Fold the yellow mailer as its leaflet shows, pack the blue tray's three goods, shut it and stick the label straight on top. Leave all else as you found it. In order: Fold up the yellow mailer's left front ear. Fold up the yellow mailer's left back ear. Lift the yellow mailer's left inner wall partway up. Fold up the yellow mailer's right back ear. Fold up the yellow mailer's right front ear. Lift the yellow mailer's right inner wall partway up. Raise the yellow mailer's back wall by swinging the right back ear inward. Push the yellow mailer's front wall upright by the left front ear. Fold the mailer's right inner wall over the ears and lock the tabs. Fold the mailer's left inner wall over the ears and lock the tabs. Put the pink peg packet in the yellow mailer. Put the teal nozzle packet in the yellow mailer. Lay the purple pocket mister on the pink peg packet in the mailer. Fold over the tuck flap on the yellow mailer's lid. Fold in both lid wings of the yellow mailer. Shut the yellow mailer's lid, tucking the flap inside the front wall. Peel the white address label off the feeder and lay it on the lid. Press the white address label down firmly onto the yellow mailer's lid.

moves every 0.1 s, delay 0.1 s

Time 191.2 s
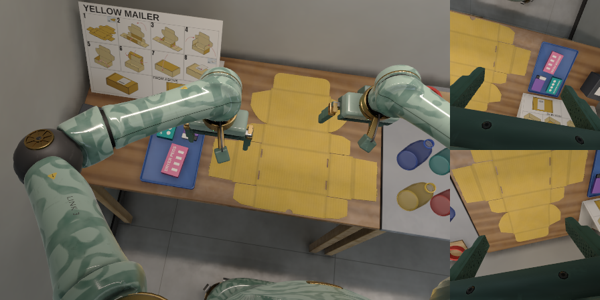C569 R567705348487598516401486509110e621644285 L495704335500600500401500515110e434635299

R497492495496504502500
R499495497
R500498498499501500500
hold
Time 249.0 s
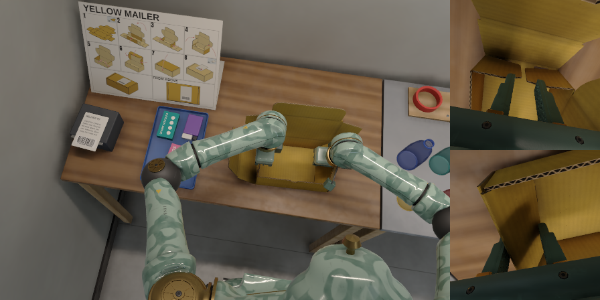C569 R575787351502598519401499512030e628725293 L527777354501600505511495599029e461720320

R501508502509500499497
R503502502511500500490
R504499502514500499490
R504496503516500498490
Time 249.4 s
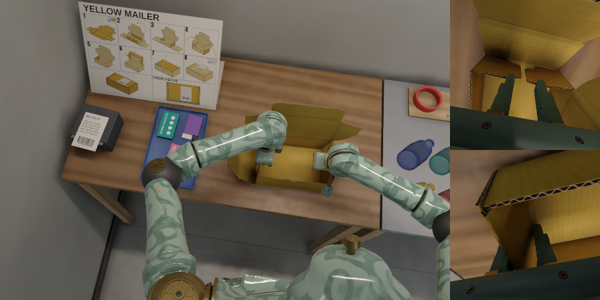C569 R576789352503595532401500511022e632728290 L527777354500600505511495599029e461720320

R504494504518500498490
R503493504518500498500
R503495503512500499500
R502497502 L499511499
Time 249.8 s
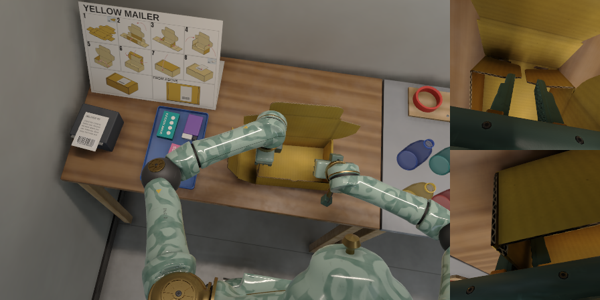C569 R577787353506584554401500511015e635731286 L526777355501600505512495599029e461720320

R502498502501501500495
R502499502501501500490
R501499502501500500500
R500499502501500500495
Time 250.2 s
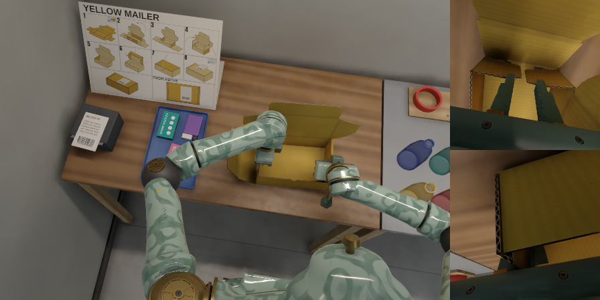C569 R577787353506584555401500511010e635730285 L526777355500600505512495599029e461720320

R500498502501501500495
R500499502501501501495
hold
hold
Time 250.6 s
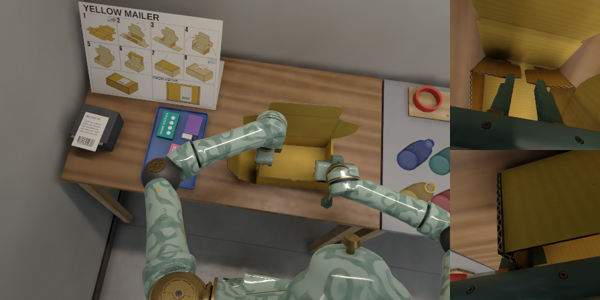C569 R578787353507584555401501511009e635730286 L526777355500600506512494599029e461720320

hold
hold
hold
hold
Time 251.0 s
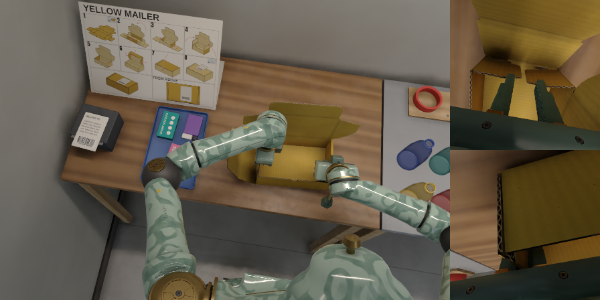C569 R578787353507584555401502511009e635730286 L526777355500600505512495599029e461720320

R499499501501501502506
R499501501
R500505501501501501506
R500509501
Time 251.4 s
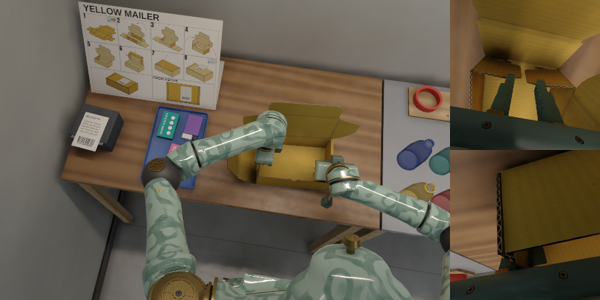C569 R578788353506583555401501511009e635731285 L527777355500600505512495599029e461720320

R499511501
R499511501
R499514501
R499515500
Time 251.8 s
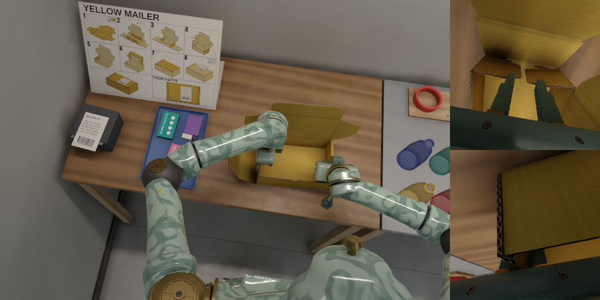C569 R578789353506583556401500511010e635731285 L527777355501600506511494599029e462720320

R499516500499501500506
R499516500
hold
R499515501
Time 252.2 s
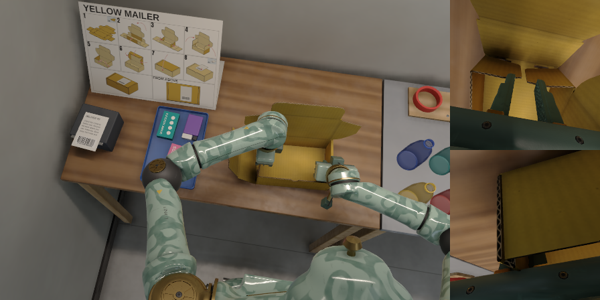C569 R578790353506583555401500511010e635732285 L527777355501600506511494599029e462720320

hold
hold
hold
hold
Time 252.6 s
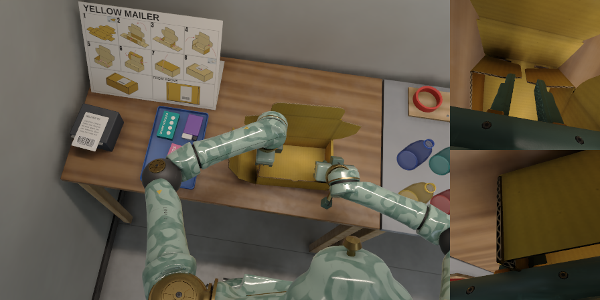C569 R578790353506584554401500511009e635732285 L527777355501600506511494599029e462721320

hold
R499515501
R499516501
R499517501
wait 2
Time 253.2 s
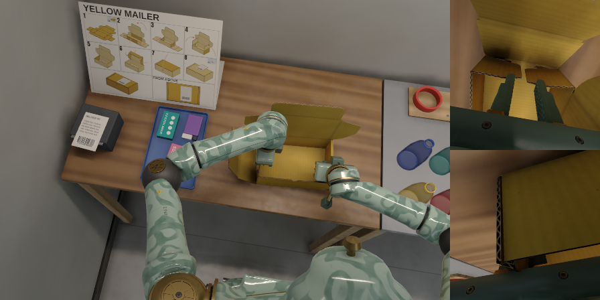C569 R578790353506584554401500511009e635732285 L527777354501600506511494599029e462721320

hold
R499517501
hold
R499518502
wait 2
